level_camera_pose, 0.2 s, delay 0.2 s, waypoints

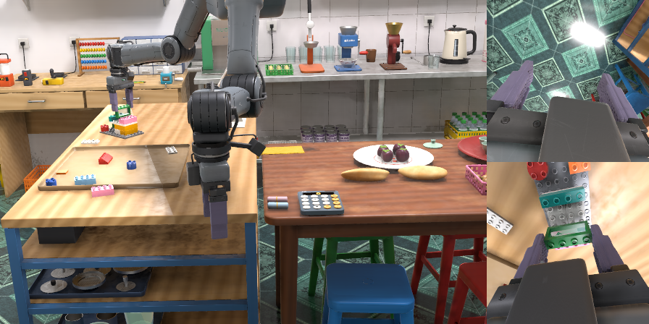R -488 565 2439, 0 100 1, 66 -1 75, 63. L -68 477 1098, 0 100 0, -19 0 98, 94. Base. Camera 1527, -1 31 95, 100 3 0
R378641860500600501566499575063 L483619525500600500481500598094 B500500500

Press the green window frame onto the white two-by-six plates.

R379645860499600500566500576053
